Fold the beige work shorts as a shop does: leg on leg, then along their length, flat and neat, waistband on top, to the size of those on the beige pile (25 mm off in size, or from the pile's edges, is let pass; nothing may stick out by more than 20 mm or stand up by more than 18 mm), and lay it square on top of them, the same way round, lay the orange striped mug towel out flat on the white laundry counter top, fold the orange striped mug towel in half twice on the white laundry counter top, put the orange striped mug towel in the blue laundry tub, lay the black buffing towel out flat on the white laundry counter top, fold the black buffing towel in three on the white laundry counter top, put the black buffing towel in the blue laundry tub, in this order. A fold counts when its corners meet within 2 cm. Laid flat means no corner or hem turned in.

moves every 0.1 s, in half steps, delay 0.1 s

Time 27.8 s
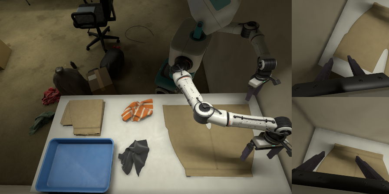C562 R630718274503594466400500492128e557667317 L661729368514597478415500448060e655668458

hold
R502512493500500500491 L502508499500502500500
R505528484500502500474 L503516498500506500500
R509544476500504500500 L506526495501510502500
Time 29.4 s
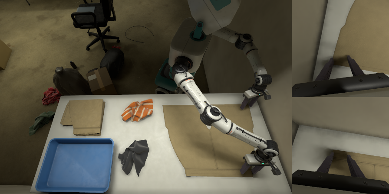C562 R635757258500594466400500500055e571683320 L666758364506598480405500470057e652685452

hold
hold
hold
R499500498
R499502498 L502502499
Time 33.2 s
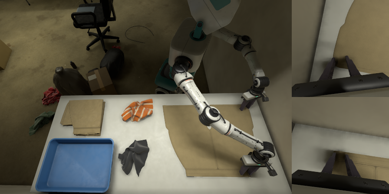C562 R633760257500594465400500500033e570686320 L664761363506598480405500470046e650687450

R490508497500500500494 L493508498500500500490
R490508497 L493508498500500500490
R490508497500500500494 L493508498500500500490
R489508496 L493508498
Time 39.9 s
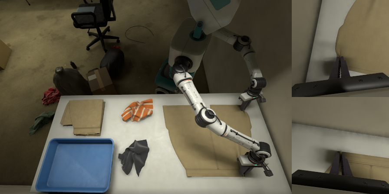C562 R629760257500594466400501501009e565685318 L660761361507598480405500470005e650687449

R495502496 L486488501500502500500
R493498498 L480472500497502500500
R493494498 L476460501497502500500
R493492498498500501500 L473458500497502500500
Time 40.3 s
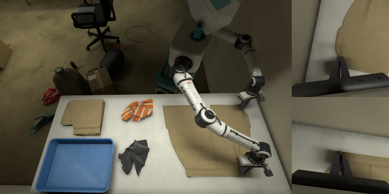C562 R628760257500594466400500501009e564685318 L657757361507597478404500471005e651685450

R493492498497500502500 L470458500496502501500
R494492499 L468460501496504501500
R494490499497500500500 L466462501497504500500
R494492499497500500500 L464462499496502498500
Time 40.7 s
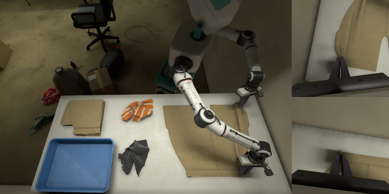C562 R627758257499594465400499501008e563684317 L650748361506597475404499473005e653680453

R494492499497500500500 L463462500494502499500
R493492500497500500500 L464464502496502501500
R492492499 L461466502497504500500
R492492499497500500500 L460466500496504498500
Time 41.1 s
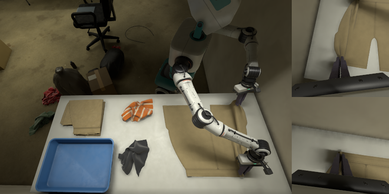C562 R625756257499593463400500501008e560683316 L642739361507596471403499475005e653675454

R492490499 L460466500494502499500
R490488500496500501500 L461466502496502501500
R488486501 L461466502496504501500
R482482499496500501500 L458466501494504499500
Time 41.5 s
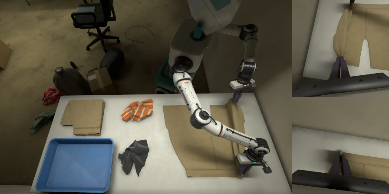C562 R623754257499592460400499501008e557682316 L633732362507594467403499477005e653670455

R474478499494500499500 L457466500494504499500
R470476500494500499500 L457466500494506499500
R467472500496502501500 L456466501494506499500
R462472499496500501500 L457468502494504499500
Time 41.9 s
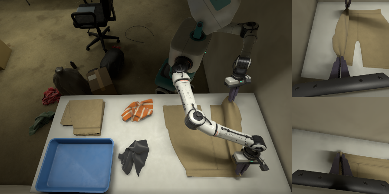C562 R618748257499590457400500501008e550680314 L624724362507593463402499480005e652666455

R460474500494500499500 L458472501494504499500
R457478500493500500500 L457476500494504499500
R459482498 L460478500494504499500
R457484500496500501500 L461482502494506499500
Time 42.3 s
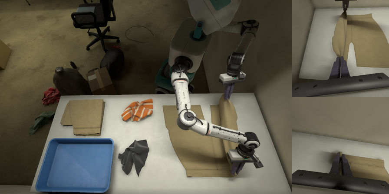C562 R609743257499588453400500501008e539679314 L614718362506591458401499483005e650662454

R454486499496502501500 L458484501494506499500
R452488499496502501500 L460484500494504499500
R450490500496500501500 L463486500494504499500
R447492500494500499500 L464490499496506501500
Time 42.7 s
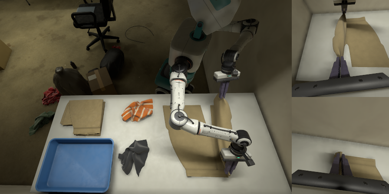C562 R598740258499587450400499501008e529680314 L605714362506589454401499487005e648659453

R447492500494500499500 L466492501497506500500
R456496498496500501500 L471494502497504500500
R469498498 L478496501497502500500
R484500499
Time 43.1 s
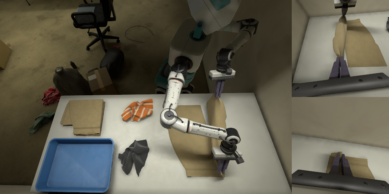C562 R588738258499585447400500501008e518682317 L598713362504587451400499490005e646658451

hold
L500500500
R500500500
hold
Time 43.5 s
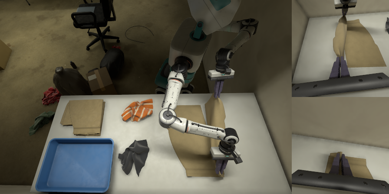C562 R587738258499585447400499501008e516682317 L598713362504587451400499490005e645658451

hold
hold
hold
hold
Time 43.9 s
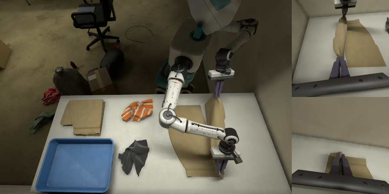C562 R587738258499585447400499501008e516682317 L598713362504587451400499490005e645658451

hold
R502500499 L501500502
R503500500 B500500499
R503500500 L503500500 B500500497
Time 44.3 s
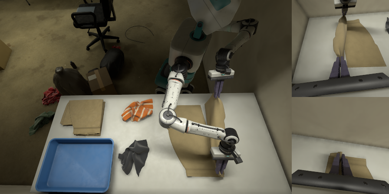C562 R587738258499585447400499501008e516682317 L598713362504587451400499491005e645658451

R504500499 L503498500 B500500496
R507500500 L504498502 B500500495
R511500502500498500500 L505500504500498500500 B500500493
R514500502 L506500505 B500500492
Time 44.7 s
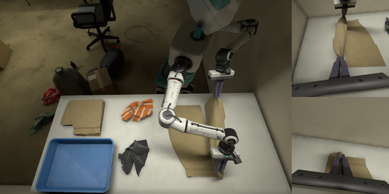C562 R585738257498585447400499502008e516682317 L597712362504587451400499492005e646658450

R517500502498496501500 L506500505500498500500 B500500492
R521500504 L509500506500496500500 B500500491
R522500503499496498500 L512500506500496500500 B500500489
R525500504499496498500 L512498506500496500500 B500500488
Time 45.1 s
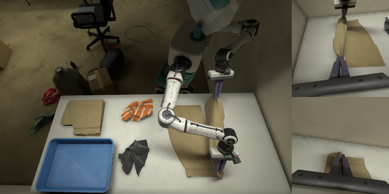C562 R584738257498585447400499503008e515682317 L597713362503587451400499492005e647658449

R528500504500496500500 L512498506500496500500 B500500487
R531498504500496500500e522492496 L514500509500496500500 B500500486
R534498505500494500500e524488495 L517500510500494500500 B500500485
R538498507500494500500 L517500510500494500500 B500500484
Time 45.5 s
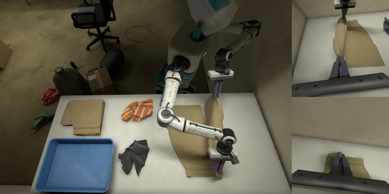C562 R582738257498585447400499503008e514681318 L596713361503587450400499493005e648658447

R540502507500494500500 L517500510502494499500 B500500483
R542502506500494500500 L520500510502494499500 B500500482
R545500506499494498500 L520498510500494500500 B500500481
R548500507499492498500 L521498512500492500500 B500500481
